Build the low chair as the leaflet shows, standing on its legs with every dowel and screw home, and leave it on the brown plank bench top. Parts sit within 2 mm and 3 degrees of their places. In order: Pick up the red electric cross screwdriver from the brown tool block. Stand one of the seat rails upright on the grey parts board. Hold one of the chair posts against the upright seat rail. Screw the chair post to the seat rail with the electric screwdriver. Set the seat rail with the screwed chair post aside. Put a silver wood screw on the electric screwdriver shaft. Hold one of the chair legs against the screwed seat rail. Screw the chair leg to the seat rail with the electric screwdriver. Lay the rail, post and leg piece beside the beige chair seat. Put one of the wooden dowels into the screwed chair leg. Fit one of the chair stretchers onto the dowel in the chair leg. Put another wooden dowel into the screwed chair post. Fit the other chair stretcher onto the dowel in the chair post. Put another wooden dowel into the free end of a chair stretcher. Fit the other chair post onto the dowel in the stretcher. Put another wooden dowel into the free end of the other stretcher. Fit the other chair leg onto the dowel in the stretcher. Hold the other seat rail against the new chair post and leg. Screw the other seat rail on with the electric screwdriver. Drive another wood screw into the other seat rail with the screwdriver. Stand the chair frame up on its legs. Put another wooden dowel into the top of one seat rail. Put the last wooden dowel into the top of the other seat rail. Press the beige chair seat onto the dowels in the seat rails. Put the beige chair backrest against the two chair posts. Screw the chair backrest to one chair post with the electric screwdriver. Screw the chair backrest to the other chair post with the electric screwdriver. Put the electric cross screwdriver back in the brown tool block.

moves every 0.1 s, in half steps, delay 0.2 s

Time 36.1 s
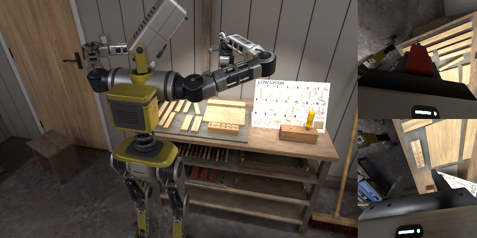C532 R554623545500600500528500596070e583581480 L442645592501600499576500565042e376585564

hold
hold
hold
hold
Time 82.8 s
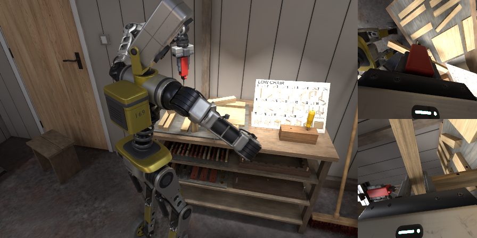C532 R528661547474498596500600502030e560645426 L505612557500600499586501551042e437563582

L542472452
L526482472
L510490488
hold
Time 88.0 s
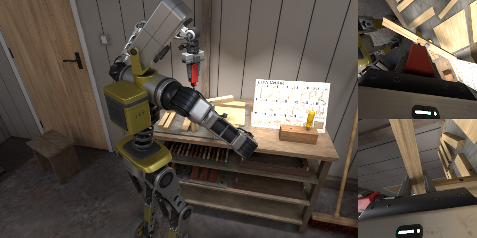C532 R527663553473496596499600504030e559648432 L514620547501600498586500550042e449564580

L502510501
L502510501
hold
R500518500 L500508503500500500500
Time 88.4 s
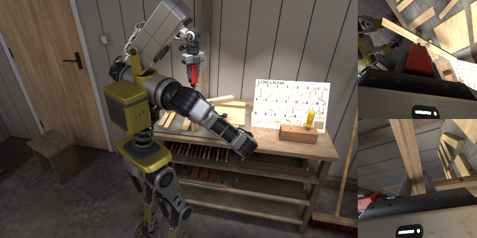C532 R527663553473496596499600504030e559647432 L514620547501600498586500551042e449565580

hold
hold
hold
L502510501
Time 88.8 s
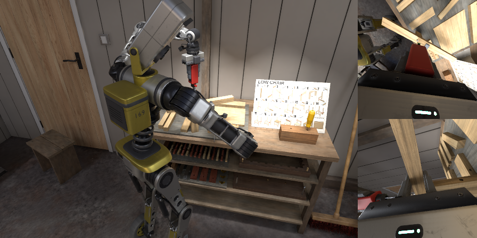C532 R527663553473496596499600504030e559648432 L514620547501600499586500551042e449565580

L502512501
L500514500
L502516501
L500518503
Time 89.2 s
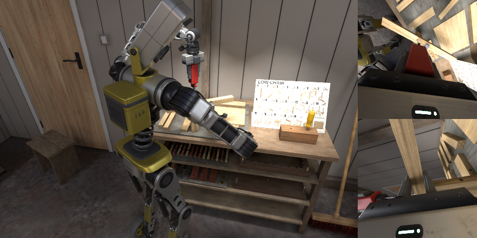C532 R527663553473496596500600504030e559648432 L514620547501600499586500551042e449565580

L500520503
hold
hold
L502520501
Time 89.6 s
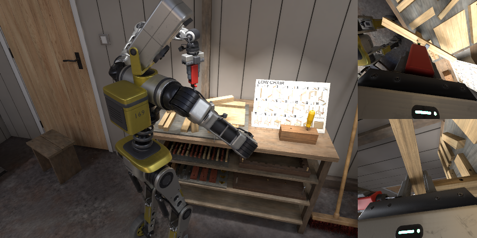C532 R527663553473496596500600504030e559648432 L514621547501600499586500551042e449565580

L502520501
L502520501
hold
L502520501
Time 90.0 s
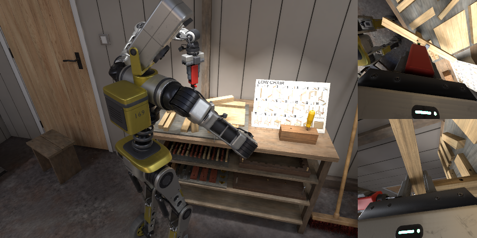C532 R527663553473496596499600504030e559648432 L514621547501600499586500551042e449565580

hold
L503520503
hold
L502520501
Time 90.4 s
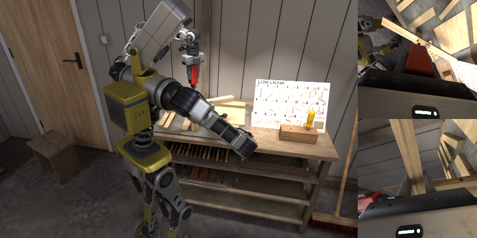C532 R527663553473496596500600504030e559648432 L514621547501600499586500551042e449565580

L502520501
hold
L502520501
L502520501
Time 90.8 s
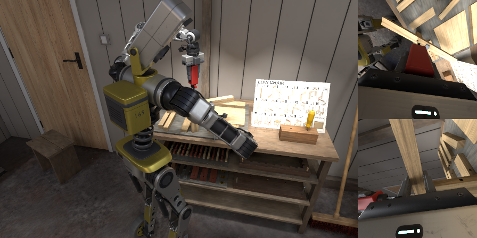C532 R527663553473496596500600504030e559648432 L514622547501600499586500551042e449565580

hold
L502514501
L502508501
L502502501
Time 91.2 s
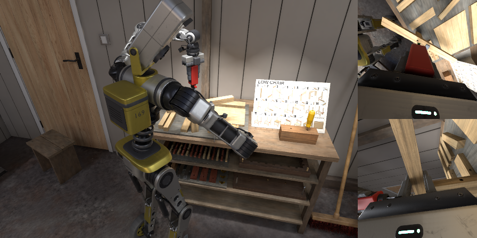C532 R527663553473496596500600504030e559648432 L514622547501600499586500551042e449565580

L502498501
hold
L502498501
hold
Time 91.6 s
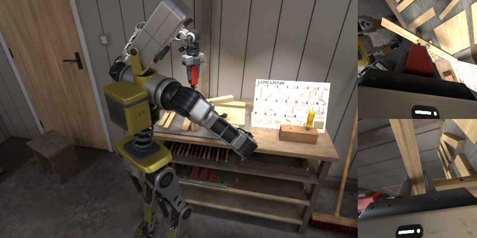C532 R527663553473496596500600504030e559648432 L514622547500600499586500551042e449565580

hold
R501508498497500497500
R500502500500500500520
R500500500
hold
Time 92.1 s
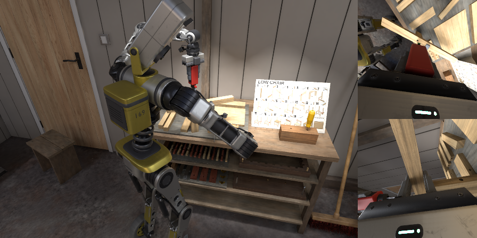C532 R527663553473497596499600503036e559648432 L514622547501600498586500551042e449565580

hold
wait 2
R500500497
R504500483
R508502468
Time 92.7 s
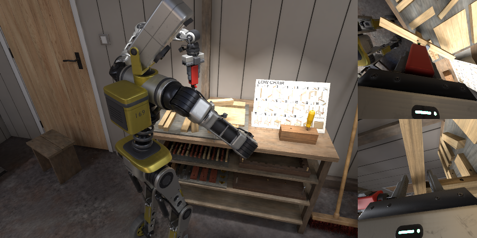C532 R527663553473496596500600504050e559648432 L514622547501600498586500551042e449565580

R514502452
R516504439500500503500
R513514436496500517500
R505528443489500535500
